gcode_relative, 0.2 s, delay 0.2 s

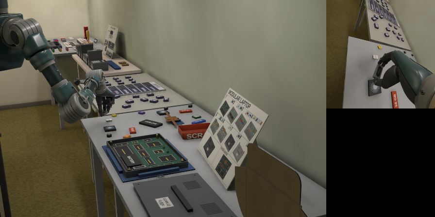R 478 -88 80, 0 1 -100, 89 46 0, 45, tips 15 16 124, 24 76 125, 6 76 125, -10 41 57, -22 41 52. Base. Camera -902 -1751 704, 71 65 -28, 67 -74 -4

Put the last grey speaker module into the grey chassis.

G91 G1 X-21.3 Y-43.0 Z-0.7 A-0.5 B0.0 C-9.3 S30.2
